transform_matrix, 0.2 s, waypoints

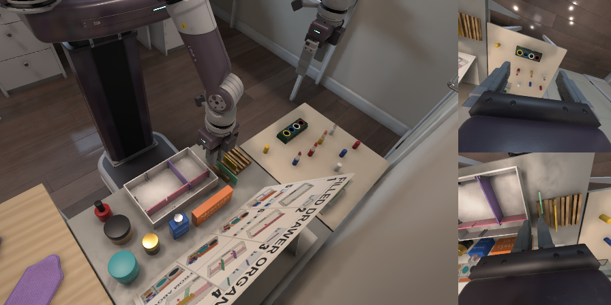R 489 0 81, 0 -1 -100, -4 100 -1, 17. L 486 341 247, 0 1 -100, -13 99 0, 94. Base. Camera 777 -300 645, -39 48 -79, 67 74 12
right matrix: -0.999 -0.042 -0.004 0.489 -0.042 0.999 -0.006 0.000 0.004 -0.006 -1.000 0.081; gripper: 0.017
left matrix: -0.992 -0.130 0.004 0.486 -0.130 0.992 0.005 0.341 -0.004 0.005 -1.000 0.247; gripper: 0.094
base: 0.000 0.000 0.000

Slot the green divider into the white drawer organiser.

right matrix: -0.999 -0.047 0.003 0.499 -0.047 0.999 0.002 0.017 -0.003 0.001 -1.000 0.081
left matrix: -0.992 -0.130 0.003 0.485 -0.130 0.992 0.005 0.340 -0.004 0.004 -1.000 0.247
